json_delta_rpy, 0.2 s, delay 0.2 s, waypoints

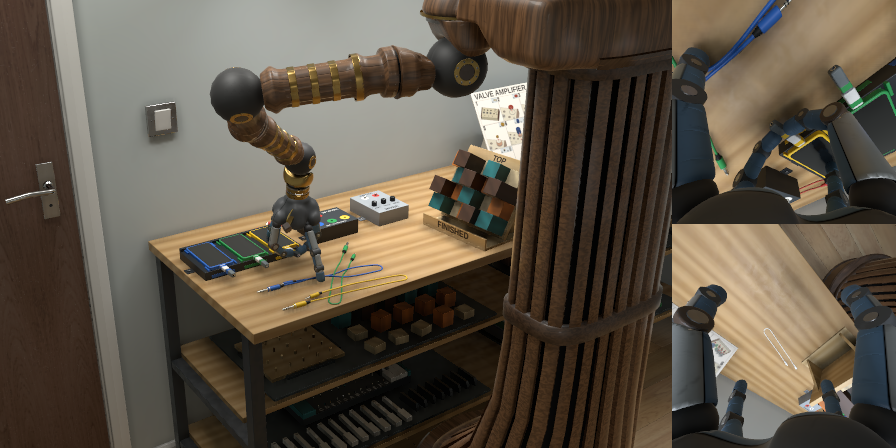R 409 -497 284, 0 0 -100, 0 100 0, 195, tips 0 -110 179, 109 0 179, 0 109 179, -109 0 179. L 515 384 25, 14 0 -99, -2 100 0, 5, tips 0 12 162, 127 0 171, 4 -13 162, -122 0 174. Base. Camera -1157 1357 938, 77 -51 -39, -56 -83 -1

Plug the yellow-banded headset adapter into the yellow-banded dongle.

{"right": {"position": {"x": 0.7, "y": 0.1, "z": -0.2}, "index": {"index_x": -0.1, "index_y": 0.0, "index_z": 0.0}, "middle": {"middle_x": 0.0, "middle_y": -0.1, "middle_z": 0.0}, "ring": {"ring_x": 0.1, "ring_y": 0.0, "ring_z": 0.0}}, "left": {"position": {"x": 11.0, "y": 0.2, "z": -4.0}, "rotation": {"roll": 0.0, "pitch": 0.8, "yaw": -0.2}, "grip": 0.00, "thumb": {"thumb_x": 0.0, "thumb_y": -23.3, "thumb_z": -22.5}, "index": {"index_x": -7.4, "index_y": -0.1, "index_z": 4.3}, "middle": {"middle_x": -4.3, "middle_y": 34.8, "middle_z": -36.9}, "ring": {"ring_x": 5.4, "ring_y": 0.1, "ring_z": 3.1}}, "base": {"forward": 0.3, "left": 0.0, "turn_left": -0.1}}
